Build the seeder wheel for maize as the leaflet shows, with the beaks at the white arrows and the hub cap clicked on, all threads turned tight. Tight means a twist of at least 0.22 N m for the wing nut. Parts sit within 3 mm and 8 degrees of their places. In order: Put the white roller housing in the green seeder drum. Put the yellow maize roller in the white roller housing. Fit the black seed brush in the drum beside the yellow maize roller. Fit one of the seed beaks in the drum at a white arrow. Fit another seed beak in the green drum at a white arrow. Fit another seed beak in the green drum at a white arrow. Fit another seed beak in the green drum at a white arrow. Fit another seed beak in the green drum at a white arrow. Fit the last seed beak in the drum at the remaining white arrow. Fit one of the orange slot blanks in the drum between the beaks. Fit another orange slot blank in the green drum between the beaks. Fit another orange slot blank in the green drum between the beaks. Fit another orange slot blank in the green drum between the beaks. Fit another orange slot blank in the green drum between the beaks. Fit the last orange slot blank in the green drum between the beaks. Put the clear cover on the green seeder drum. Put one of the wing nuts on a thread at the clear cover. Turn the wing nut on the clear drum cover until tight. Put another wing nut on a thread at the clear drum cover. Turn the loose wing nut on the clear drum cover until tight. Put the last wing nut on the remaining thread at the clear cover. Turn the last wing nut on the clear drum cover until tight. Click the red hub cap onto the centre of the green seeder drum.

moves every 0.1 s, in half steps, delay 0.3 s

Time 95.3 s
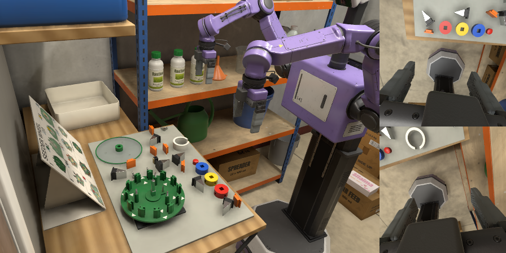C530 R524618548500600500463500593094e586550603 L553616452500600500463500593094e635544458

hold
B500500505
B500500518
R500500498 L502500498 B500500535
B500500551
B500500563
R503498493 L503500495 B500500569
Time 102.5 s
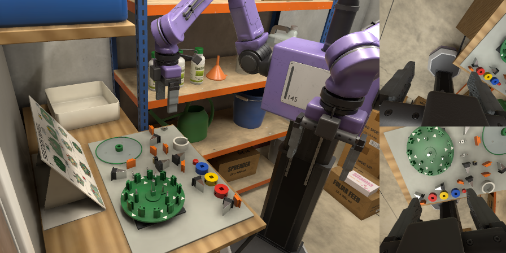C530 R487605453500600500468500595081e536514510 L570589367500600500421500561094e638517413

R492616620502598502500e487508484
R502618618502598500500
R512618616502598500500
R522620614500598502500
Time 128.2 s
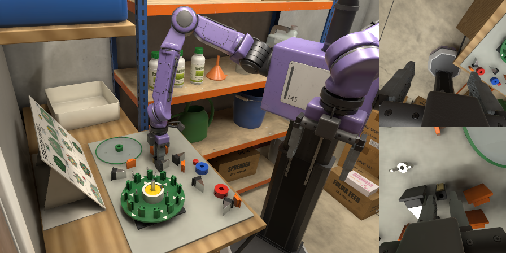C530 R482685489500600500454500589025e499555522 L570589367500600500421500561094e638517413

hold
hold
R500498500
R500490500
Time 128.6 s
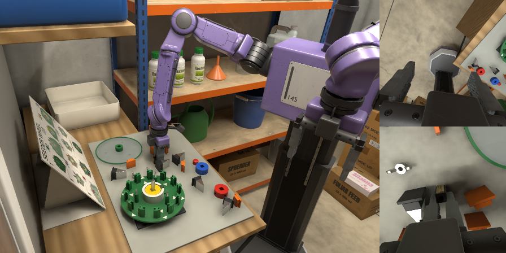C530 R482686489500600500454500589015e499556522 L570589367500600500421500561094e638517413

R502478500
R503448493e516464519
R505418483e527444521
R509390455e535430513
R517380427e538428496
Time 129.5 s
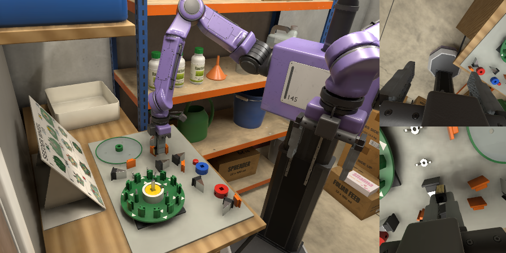C530 R483666480500600500454500589015e506543523 L570589367500600500421500561094e638517413

R534490340500498500500e498512382
R534516348
R531540375
R525556407
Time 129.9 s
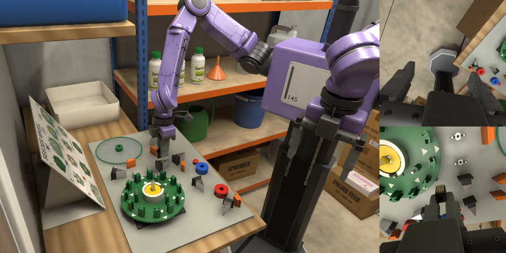C530 R488657456500600501454499589015e507540508 L570589367500600500421500561094e638517413

R517556443
R508546470
R502528489
R500514498
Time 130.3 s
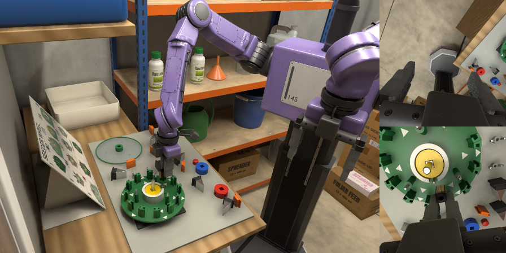C530 R492664439500600502453499588015e507546492 L570589366500600500421500561094e638517413

hold
hold
hold
R498502500
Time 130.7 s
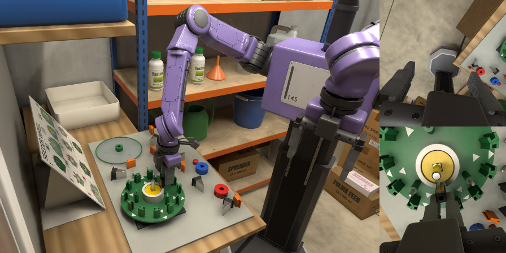C530 R493668437500600500453500588015e506548489 L570589367500600500421500561094e638517413

R498506500500502500500
R498508500
R500510500
R500510500
R500512500
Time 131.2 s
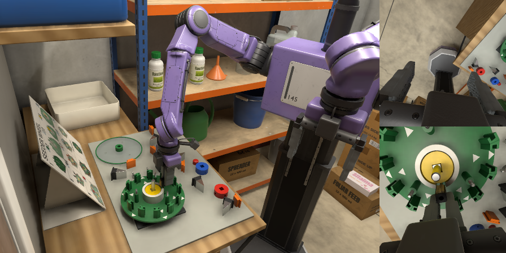C530 R492669437500600501454499589015e506549489 L570589367500600500421500561094e638517413

R500514500
R500518500
R500524500
R500528500
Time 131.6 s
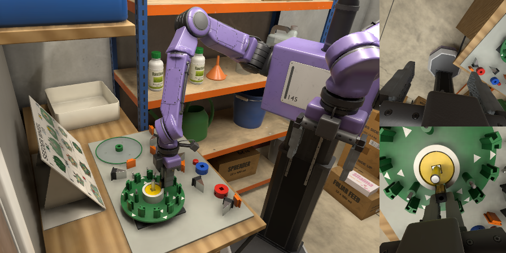C530 R492670437500600501454499589015e506550488 L570589367500600500421500561094e638517413

R500528500
R500522500e492520500
R500514500e494514501
Re495508505
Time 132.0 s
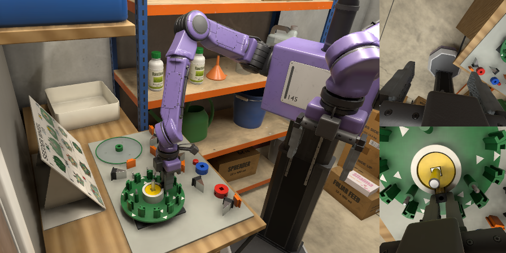C530 R492675438500600501454499589015e506552486 L570589367500600500421500561094e638517413

hold
hold
hold
R500502500500500498510
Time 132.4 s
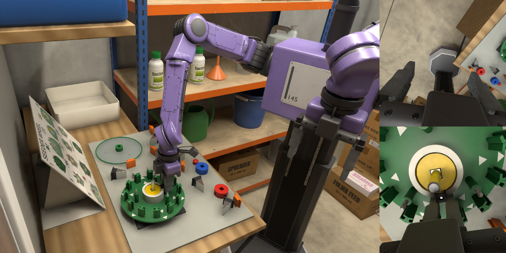C530 R492676437500600500454500589015e505554486 L570588367500600500421500561094e638517413

R500502500500500498508
hold
R500500500500500500500
R500496500
R502490500
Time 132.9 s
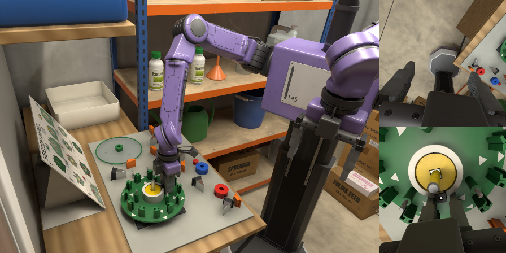C530 R492676437501600500454500589023e504554487 L570589367500600500421500561094e639517413

R500478500
R500464500
R500446508
R498428521
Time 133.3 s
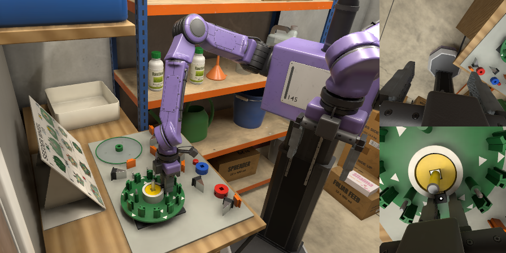C530 R492675437500600500454500589023e505553487 L570589367500600500421500561094e638517413

R494428548500498500510
R487444584
R482476618e496468599
R480510639500496500500e491486602
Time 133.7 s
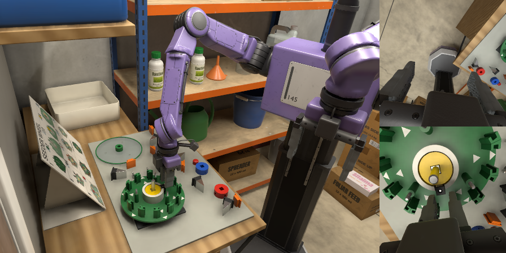C530 R492667439500600500454500589024e506546493 L570589367500600500421500561094e638517413

R481536645e489502592
R482556639502496500500e485516577
R487562621
R490564596502496500500
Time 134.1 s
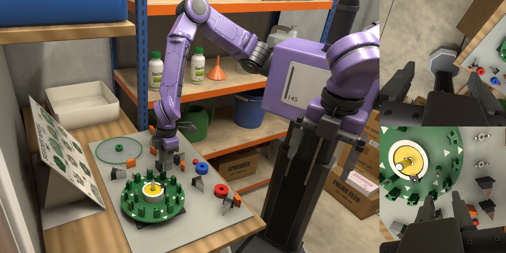C530 R489663457500600499453501588033e505542509 L570589367500600500421500561094e638517413

R492556569
R495544544
R497530523
hold
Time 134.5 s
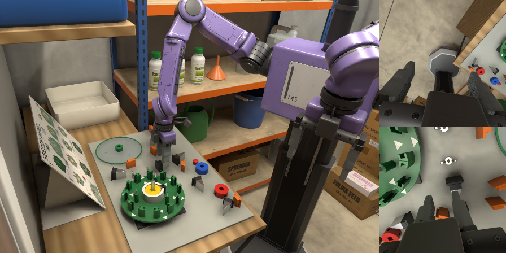C530 R487672475500600500451500587033e503546516 L570589367500600500421500561094e638517413

hold
hold
hold
R500504502
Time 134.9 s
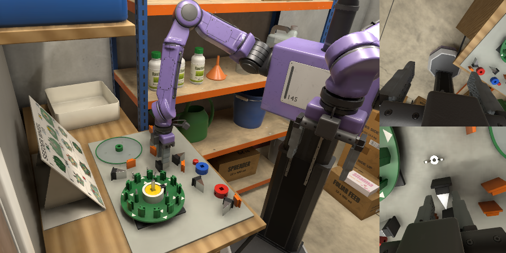C530 R486677479500600500450500587033e502548516 L570589367500600500421500561094e638517413

R500510502
R500520502
R502528500
R502534502
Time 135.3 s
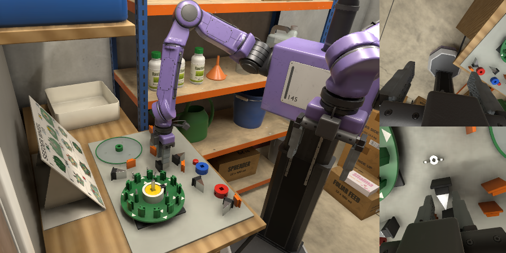C530 R486678480500600500450500587033e501549516 L570589367500600500421500561094e638517413

R500534500e489526486
R500528500e492520489
R500520500e493520495
R500512502
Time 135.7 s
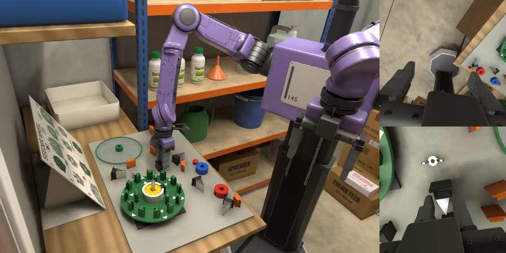C530 R486683480500600500450500587033e500552513 L570589367500600500421500561094e638517413

R500506500500502500467
R500502500
hold
hold
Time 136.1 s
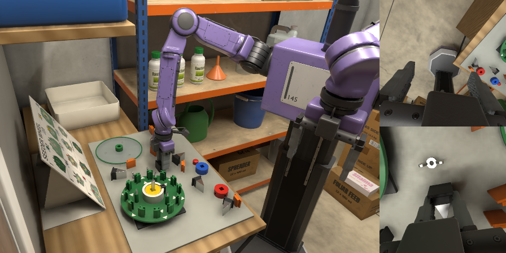C530 R486685480500600500450500587028e499554512 L570589367500600500421500561094e638517413

R500498500500498500500
R500488500500494500500
R502472498500488500500
R506444489500478500500
R511418475500470500500
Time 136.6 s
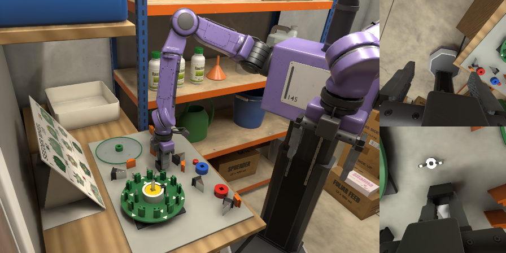C530 R486685480500600500450500587024e499554513 L570589367500600500421500561094e638517413

R520400451500462500500e529446529
R530394426500458500500e528450515
R538410406502456500500e520464490
R539432396502456500500e511478465
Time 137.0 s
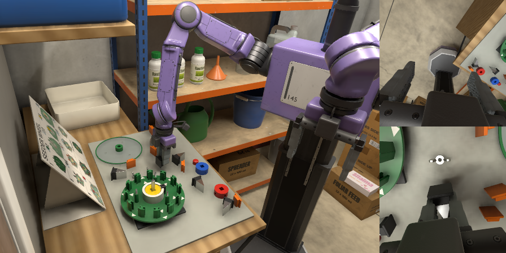C530 R487674477500600500438500579024e502547517 L570589367500600500421500561094e638517413

R537470404502460500500e500498449
R532500420500466500500
R522520448498476498500
R511526473
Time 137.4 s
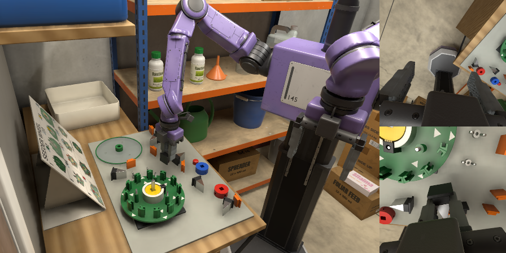C530 R493662461500600501422499562024e505543513 L570589367500600500421500561094e638517413

hold
R502510498
hold
hold
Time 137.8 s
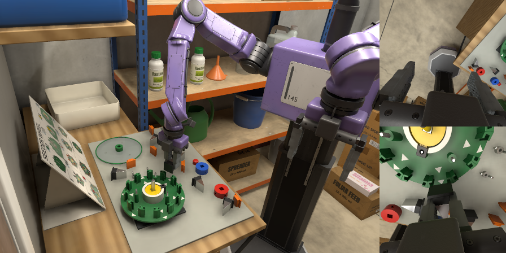C530 R496666455500600500416500554024e503545507 L570589367500600500421500561094e638517413

hold
R502502500500498502500
R502506500
R502508500
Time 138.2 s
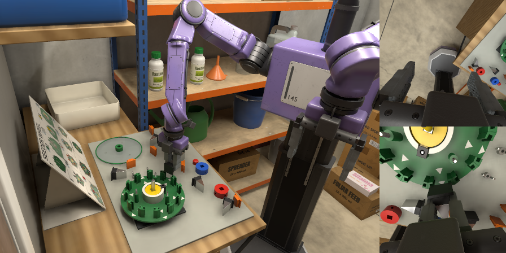C530 R496666455500600500416500554024e503546507 L570589367500600500421500561094e638517413

R500508500
R500510500
R500512500
R500514500
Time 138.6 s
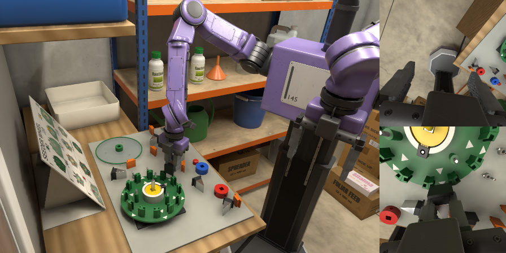C530 R496667455500600500415500553024e503546506 L570589367500600500421500561094e638517413

R500514500
R500520500
R500526500
R500532500
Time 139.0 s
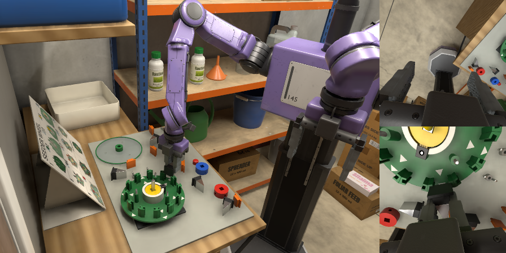C530 R496669455500600500415500553024e503547504 L570589367500600500421500561094e638517413

R502534500
R500530500
R500522500e494518491
hold
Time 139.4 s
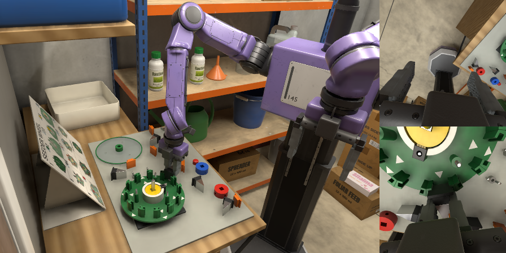C530 R496674455500600500415500553024e502549502 L570589367500600500421500561094e638517413

R500506500
hold
hold
hold
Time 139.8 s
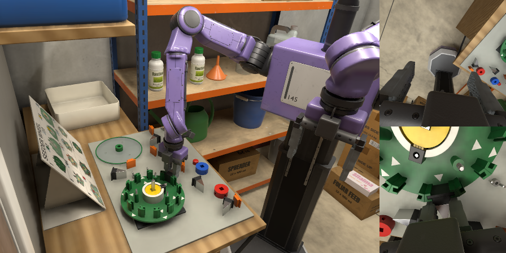C530 R496676455500600500415500553024e501551501 L570589367500600500421500561094e638517413

R500502500502500500510
R500502500502500500507
hold
hold
R502496502
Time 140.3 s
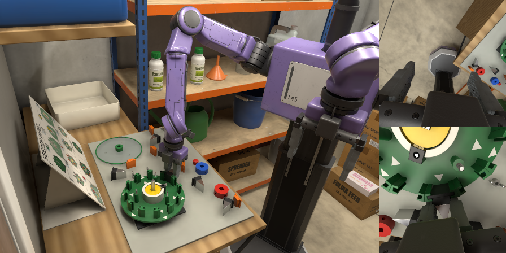C530 R496677455500600500415499553032e501552500 L570589367500600500421500561094e638517413

R502488502
R502476502
R500462500
R506454499500494500500
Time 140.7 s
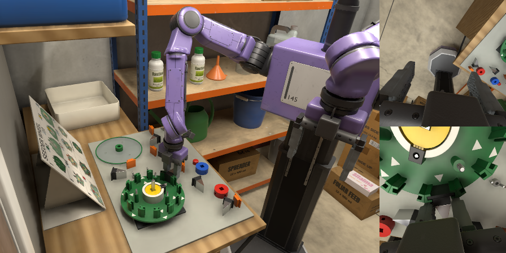C530 R496676455500600501415499553031e502551500 L570589367500600500421500561094e638517413

R516454499500484500500
R538462498500466500503e507482523
R563476497500442500500e507486513
R583492497500424500500e504494497
